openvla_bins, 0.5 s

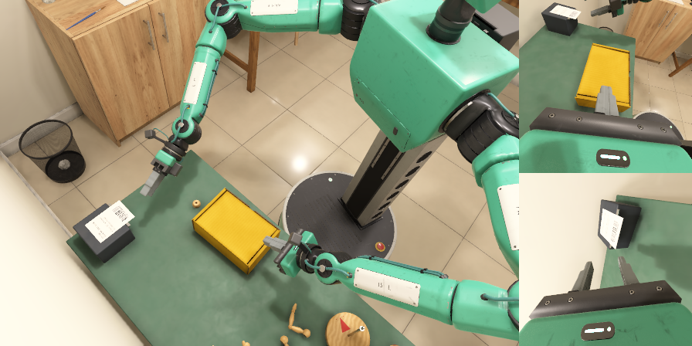R -319 53 1008, -52 85 -9, -6 7 100, 48. L 25 182 937, -69 -14 71, 61 -65 46, 0. Base. Camera 1034, 7 -53 -84

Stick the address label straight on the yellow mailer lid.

104 130 130 121 189 144 104 128 128 128 128 128 128 0 128 128 128
